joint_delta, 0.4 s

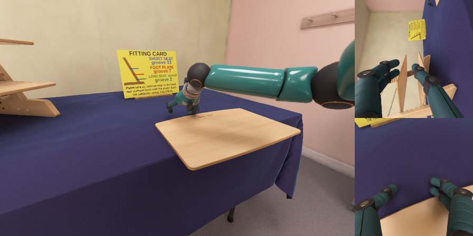R joints 28 60 -6 101 22 -65 153, 571 -506 28, 63 -34 -70, -55 -83 -9, 68, tips 0 -43 145, 12 42 147, -12 42 146. L joints 12 77 -7 120 5 18 59, 491 229 210, 63 -77 -2, 3 4 -100, 25, tips 0 4 152, 12 -38 147, -12 -38 147. Torso joints 410. Base. Head -46 22. Camera 164 -66 237, 65 -66 -38, -72 -70 0

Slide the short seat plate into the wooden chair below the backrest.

R495483514502494492490501t500500500i500500500m500500500 L500500501500500500500501t500499500i500500500m500500500 B500500500
